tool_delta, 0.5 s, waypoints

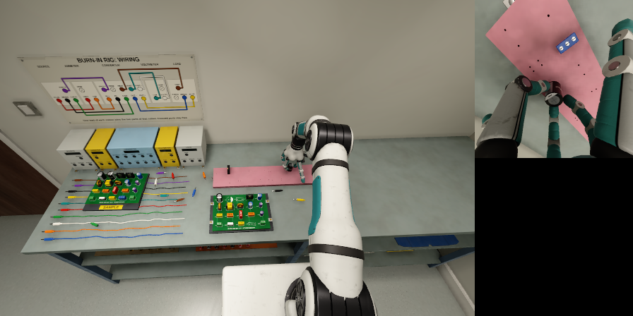R 289 870 707, 0 100 0, -100 0 -4, 34, tips 0 -25 147, 112 -37 129, 15 20 147, -15 20 147, -112 -36 130. Base. Camera 922, 0 75 66, 100 0 0

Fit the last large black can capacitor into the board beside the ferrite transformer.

R500500500500500500478t500510496i497501503m494492497r506492497l501500500 B500500500
